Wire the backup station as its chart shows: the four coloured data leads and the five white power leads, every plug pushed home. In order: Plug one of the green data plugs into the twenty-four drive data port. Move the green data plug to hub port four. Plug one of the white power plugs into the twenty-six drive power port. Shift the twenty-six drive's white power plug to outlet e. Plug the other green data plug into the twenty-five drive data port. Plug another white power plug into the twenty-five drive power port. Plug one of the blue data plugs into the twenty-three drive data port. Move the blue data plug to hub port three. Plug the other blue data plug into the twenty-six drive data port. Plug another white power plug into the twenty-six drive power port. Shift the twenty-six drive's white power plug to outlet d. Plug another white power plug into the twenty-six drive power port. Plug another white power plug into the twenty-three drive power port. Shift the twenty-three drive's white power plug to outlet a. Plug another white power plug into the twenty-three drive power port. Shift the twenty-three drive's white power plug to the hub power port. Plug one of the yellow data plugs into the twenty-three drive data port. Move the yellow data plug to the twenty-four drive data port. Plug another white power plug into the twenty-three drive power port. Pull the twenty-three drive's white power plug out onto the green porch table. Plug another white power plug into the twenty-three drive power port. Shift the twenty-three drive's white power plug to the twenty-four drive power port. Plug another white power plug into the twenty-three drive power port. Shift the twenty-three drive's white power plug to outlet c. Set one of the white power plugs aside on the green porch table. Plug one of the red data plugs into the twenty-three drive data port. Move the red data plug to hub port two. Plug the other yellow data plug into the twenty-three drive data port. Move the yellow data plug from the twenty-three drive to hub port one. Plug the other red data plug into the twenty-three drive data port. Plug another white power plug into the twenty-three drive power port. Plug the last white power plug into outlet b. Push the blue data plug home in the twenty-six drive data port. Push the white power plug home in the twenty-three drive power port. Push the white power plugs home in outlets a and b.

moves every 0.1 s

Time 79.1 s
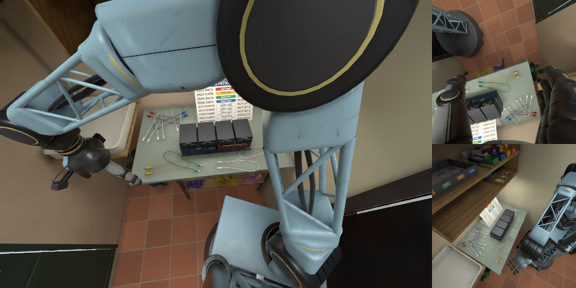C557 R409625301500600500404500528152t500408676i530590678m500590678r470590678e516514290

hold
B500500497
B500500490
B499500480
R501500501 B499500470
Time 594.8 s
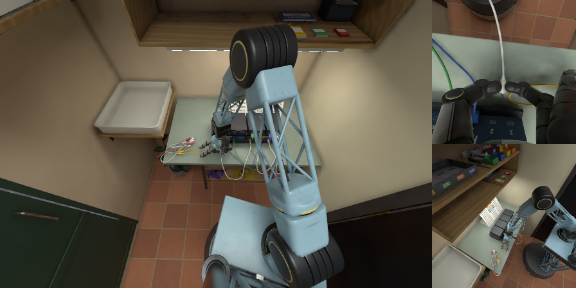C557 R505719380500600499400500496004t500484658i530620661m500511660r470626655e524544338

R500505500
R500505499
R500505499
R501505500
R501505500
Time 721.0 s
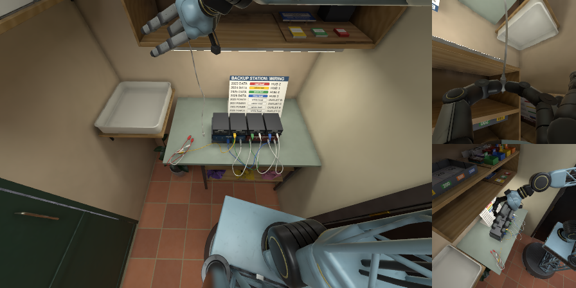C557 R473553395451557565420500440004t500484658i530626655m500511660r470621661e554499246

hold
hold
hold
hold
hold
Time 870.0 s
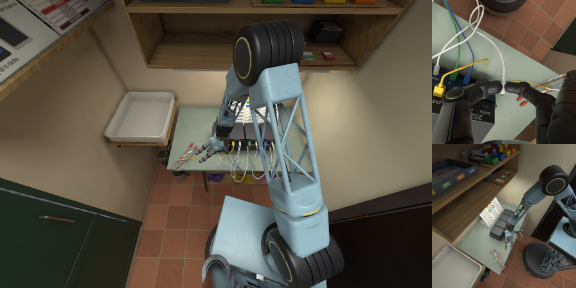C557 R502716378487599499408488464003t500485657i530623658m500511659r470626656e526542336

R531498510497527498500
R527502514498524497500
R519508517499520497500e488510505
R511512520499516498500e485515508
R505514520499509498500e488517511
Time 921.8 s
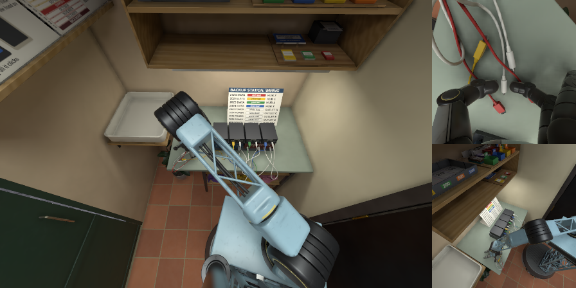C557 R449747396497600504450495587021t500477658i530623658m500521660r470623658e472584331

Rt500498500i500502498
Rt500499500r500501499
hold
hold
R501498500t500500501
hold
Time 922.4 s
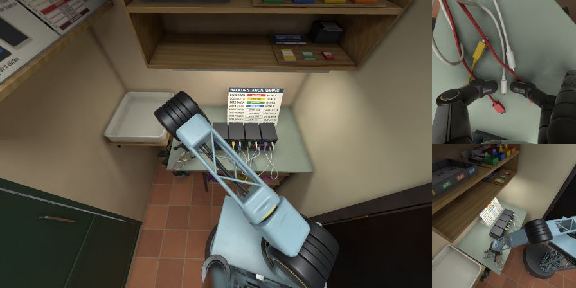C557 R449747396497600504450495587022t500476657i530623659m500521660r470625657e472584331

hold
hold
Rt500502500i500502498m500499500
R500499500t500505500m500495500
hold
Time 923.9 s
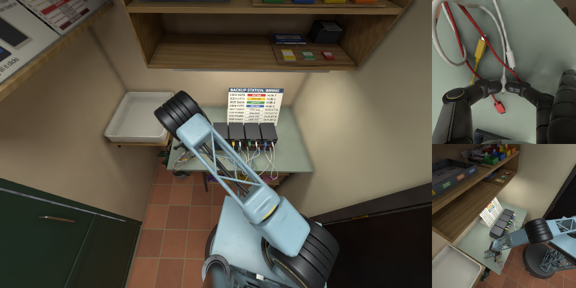C557 R449746396497600504450495587004t500484658i530619662m500512660r470621660e472584331

Rt500505497m500491495r500494504
Ri500499500r500494504
Rt500506497m500490495r500495504
hold
Rt500507496i500495504m500488494r500497502
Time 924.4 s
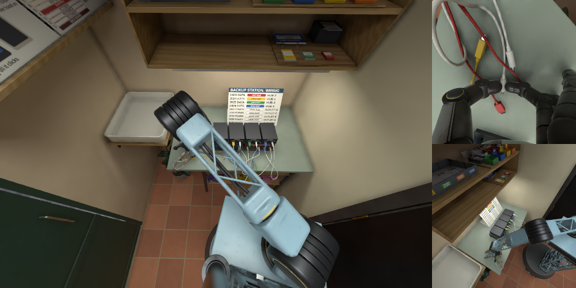C557 R449746396497600504450495587004t500484658i530618662m500511660r470614665e472584331

hold
Rt500508496i500494504m500487493r500497502
Rt500509495m500486492
hold
Rt500510495i500498501m500484491r500498502
hold
Rt500511494i500497502m500483490r500497502
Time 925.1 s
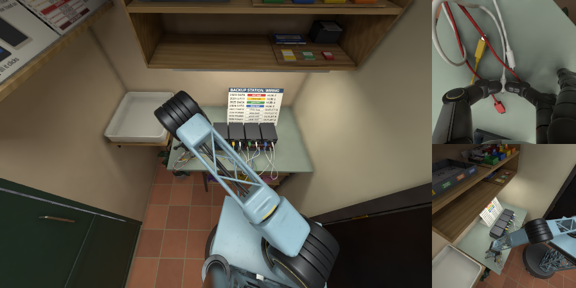C557 R449746396497600504450495587004t500484658i530610668m500511660r470610668e472583331

hold
Rt500512493i500498502m500481489
Ri500498502m500481488r500498501
Rt500513492i500497502m500480487r500497502
hold
Rt500514491m500478486r500497502
R500498500i500497502r500496502
R500495500t500515491i500497502m500477485
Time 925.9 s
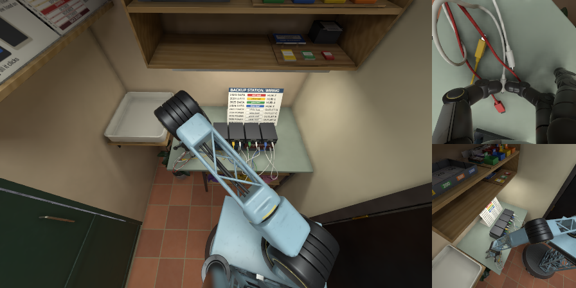C557 R449746396497600504450495587003t500484658i530607670m500511661r470607670e473583330

R500489500
R500485500t500516490i500497501m500476483r500498501
R501480500
R501478499t500516489i500497501m500474482r500497501
R500484500
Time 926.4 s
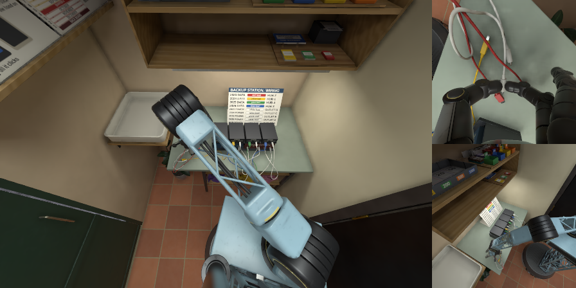C557 R449737396497600504450495587003t500485659i530602673m500511661r470602673e474577328

R500493500t500517489i500498501m500473481r500497502
hold
Rt500518488i500498502m500472480r500498501
hold
Rt500519487i500507496m500471478r500507496
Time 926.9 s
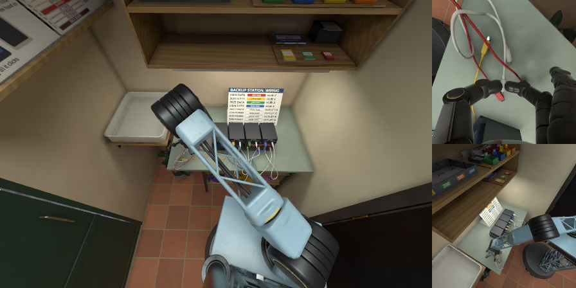C557 R449736396497600504450495587003t500485659i530600674m500511661r470599674e474576328

Ri500518489r500518489
Rr500518489
Ri500517488r500517488
Ri500509492r500512490
Ri500506494r500509492
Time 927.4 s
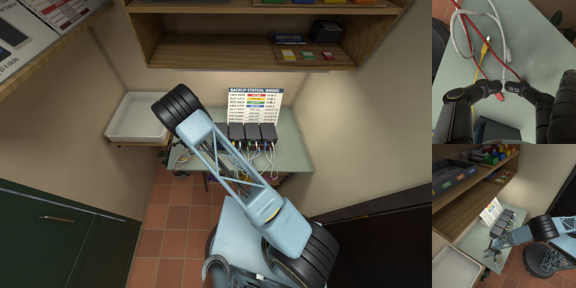C557 R449736396497600504450495587003t500485659i530620661m500511661r470622659e474576328

Ri500506494
hold
hold
hold
R501493502501497498500
R502486505502493496500
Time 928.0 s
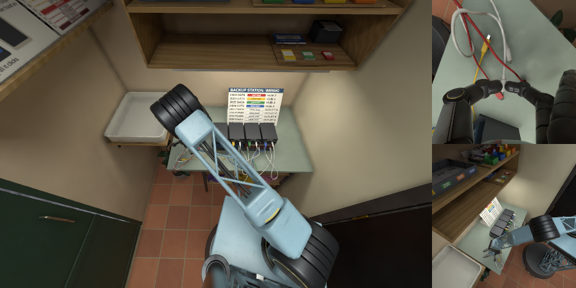C557 R449736396498600504449495586003t500485659i530621661m500511661r470626655e473576327

R503478508503489494500
R504474509504486493500
R504469511505483493500
R504465511506481493500
R505464511506481493500e496480479
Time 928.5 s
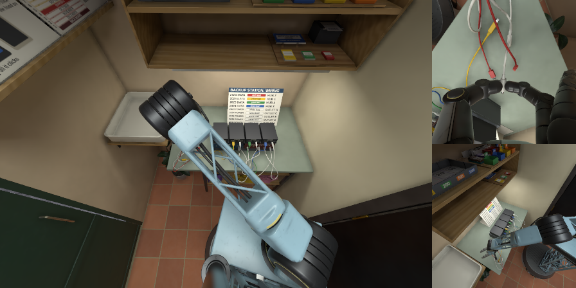C557 R451722402507599513428496569003t500485659i530621661m500511661r470626655e471568320

R505463510507481493500
R504464508507481494500
R504462508508481495500
R505463507508481495500
R504463507509481496500
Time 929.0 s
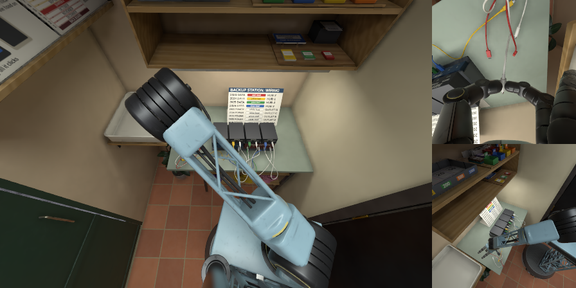C557 R454701407509595530407497537003t500485659i530621661m500511661r470626655e473555310

R504463506509480496500
R505462506509480496500
R506462506509481497500
R505463506509481498500
R505465505509482499500
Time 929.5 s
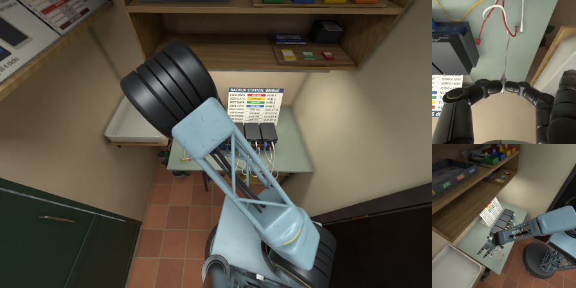C557 R456682410499588547400498502003t500485659i530621661m500511661r470626655e482540302

R505467505508483499500
R505471505507485499500
R504475505506487500500
R503481503505489500500
R502485503504492500500
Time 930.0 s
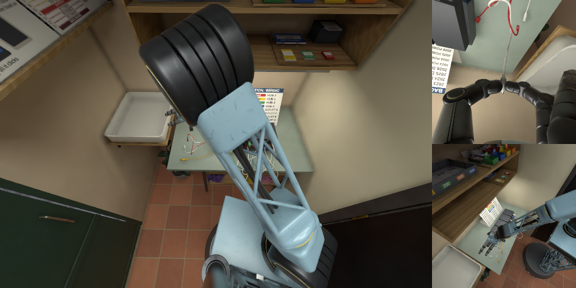C557 R458669413489583555402500480003t500485659i530621661m500511661r470626655e493529300

R501492501502495500500
hold
hold
hold
hold
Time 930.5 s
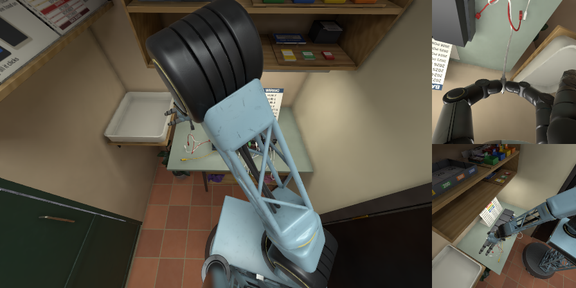C557 R458667413486582555403500475003t500485659i530621661m500511661r470626655e496528300

hold
hold
hold
hold
hold
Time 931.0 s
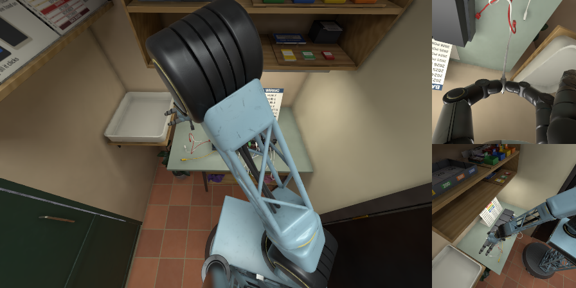C557 R458667413486582555403500475003t500485659i530621661m500511661r470626655e496528300

hold
hold
hold
hold
hold
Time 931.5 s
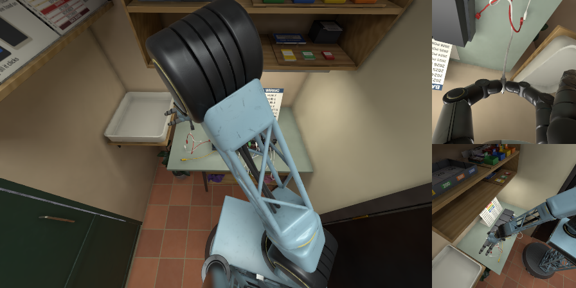C557 R458667413486582555403500475003t500485659i530621661m500511661r470626655e496528300

hold
hold
hold
hold
hold
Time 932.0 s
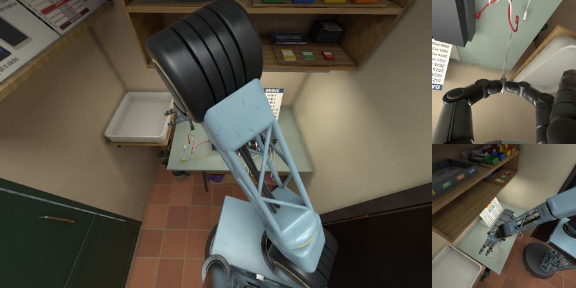C557 R458667413486582555403500475003t500485659i530621661m500511661r470626655e496528300

hold
hold
hold
R501493499499499502500
R501486499499498503500
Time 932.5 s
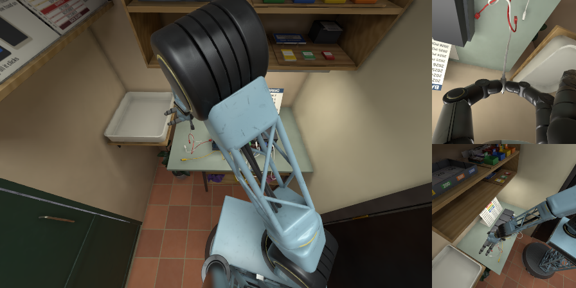C557 R458666413485582555403499475003t500485659i530621661m500511661r470626655e498527300

R502478499498498504500
R501474498498497505500
R501470499499497505500
R502467499499496505500
R502465499499496505500
